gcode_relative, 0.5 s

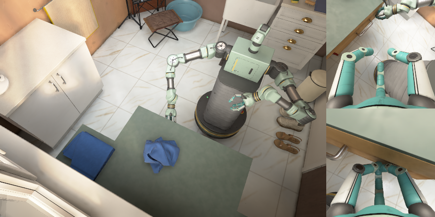R 633 -325 703, 70 32 -63, 6 -92 -40, 0, tips 0 -4 144, -3 5 141, -9 -2 146. L 413 29 1002, 27 -64 -72, -41 -75 52, 39, tips 0 27 147, 24 -14 147, -24 -14 147. Base. Camera 1254 -57 2183, -43 -23 -87, -47 88 0

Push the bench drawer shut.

T1 G91 G1 X-43.2 Y-5.0 Z10.8 A-2.0 B4.3 C0.9 S6.8
T1 M100 (thumb) 0.0 -30.4 18.2
T1 M100 (index) 31.6 20.1 26.0
T1 M100 (middle) -35.7 17.5 28.2
T2 G91 G1 X5.8 Y9.2 Z4.8 A0.9 B3.5 C8.3 S46.8
T2 M100 (thumb) 0.0 3.9 0.0
T2 M100 (index) 2.7 -1.9 0.0
T2 M100 (middle) -3.4 -2.5 0.1
M100 (base) 0.7 -0.1 0.1
